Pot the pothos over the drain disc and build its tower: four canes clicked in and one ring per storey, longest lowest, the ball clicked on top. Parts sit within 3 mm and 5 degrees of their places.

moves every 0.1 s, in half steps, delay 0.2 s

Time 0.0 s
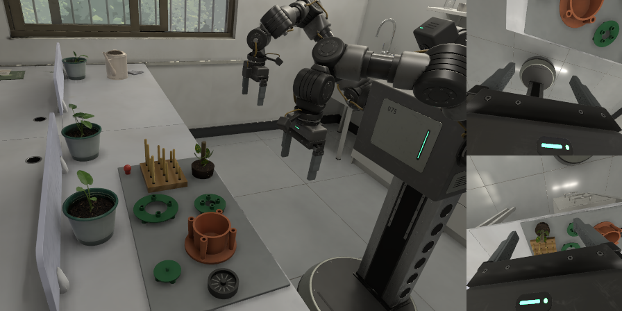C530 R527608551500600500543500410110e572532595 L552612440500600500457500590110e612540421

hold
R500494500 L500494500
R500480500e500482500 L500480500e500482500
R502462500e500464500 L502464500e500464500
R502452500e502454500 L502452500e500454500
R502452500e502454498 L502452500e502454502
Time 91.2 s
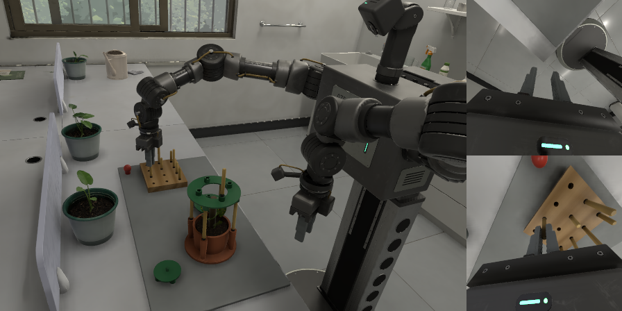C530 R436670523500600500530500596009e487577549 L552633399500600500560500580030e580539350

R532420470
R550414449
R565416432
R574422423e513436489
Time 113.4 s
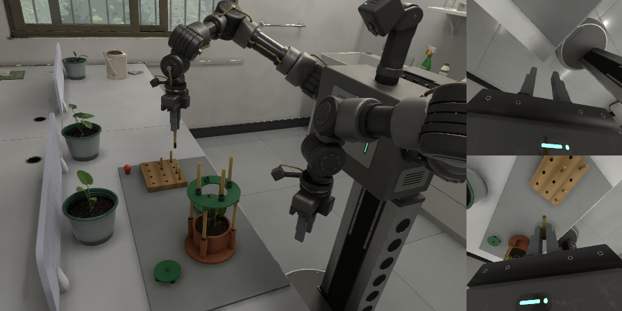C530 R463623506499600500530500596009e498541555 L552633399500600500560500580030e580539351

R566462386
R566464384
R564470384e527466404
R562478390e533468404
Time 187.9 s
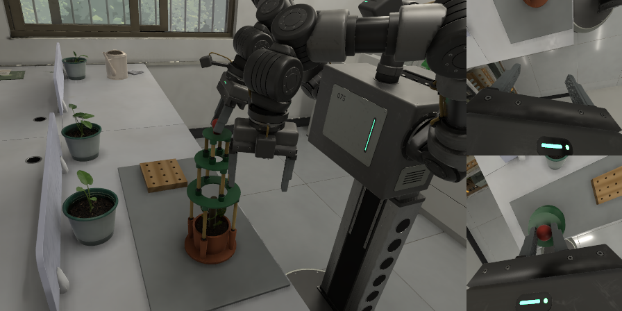C530 R497590444467594492477500597027e524511510 L520592386500600500600500496090e583513373

hold
hold
R500504500
R500508500500500500516
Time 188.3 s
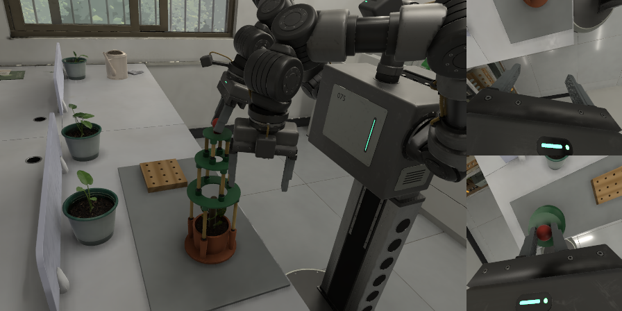C530 R497590444467594492477500597027e524511510 L519592386500600500600500495090e583513373

R500508500
L500500500
hold
hold
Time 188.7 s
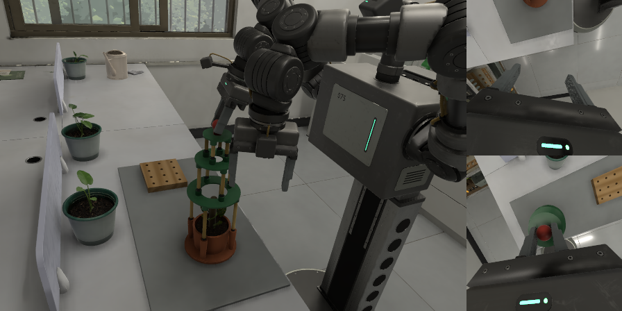C530 R497591444467594492477500597034e523511510 L520592386500600500600500495090e583513373

hold
R500480500
R500460502
R499444508
R499440520500500498540
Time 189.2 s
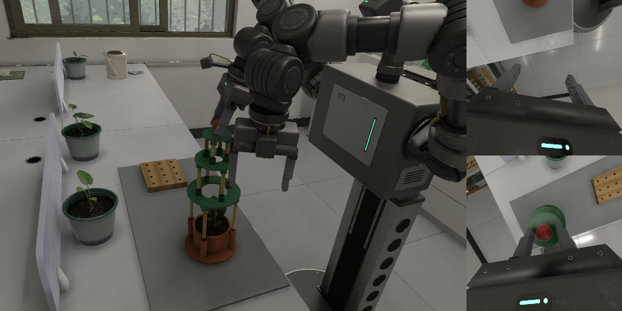C530 R496590444467594492477500597043e524511510 L520592386500600500600500495090e583513373

R496454558503500490540e510476553
R491474598505500480540e492486584
R487494625506500472540e477500603
R486510635506500468537e471510604
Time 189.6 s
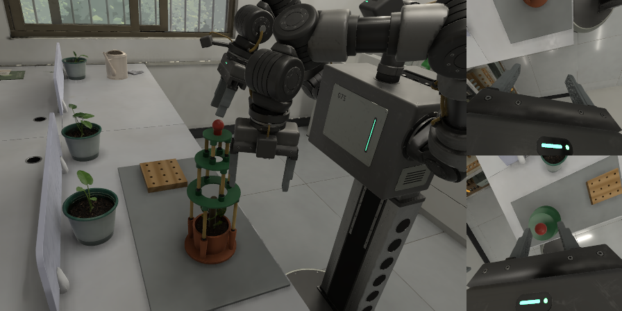C530 R496578449469595493477500597059e527506516 L520592385500600500600500495090e583513373

R489530632508500469500e467520598
R494546616508500470500e466530584
R497552576506500478500e470530556
R499544538503502488500
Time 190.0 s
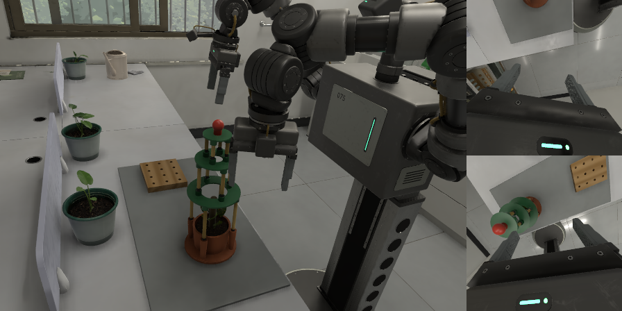C530 R493580476490599497477501597110e522508538 L519592386500600500600500495090e583513373

R501526512
R502510502502500498500
hold
hold
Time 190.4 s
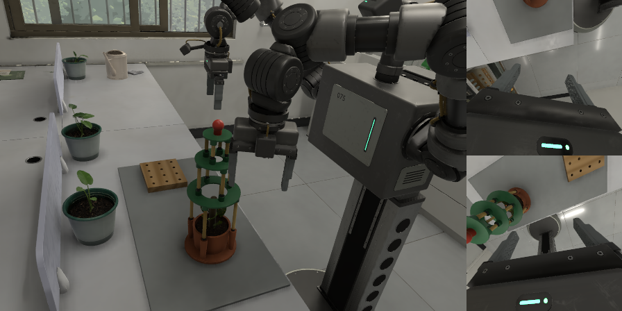C530 R493589486500600499477501597110e517513546 L519592386500600500600500495090e583513373

hold
hold
hold
hold
